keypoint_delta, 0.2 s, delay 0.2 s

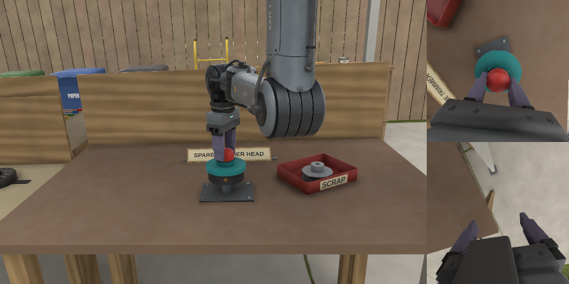R 650 338 725, 0 100 0, 97 0 -25, 94. L 14 343 879, 0 100 0, -57 0 -82, 46. Base. Camera 467, -2 33 94, 100 5 0

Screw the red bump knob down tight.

R500500499 L502500499481500545517500450 B500500500
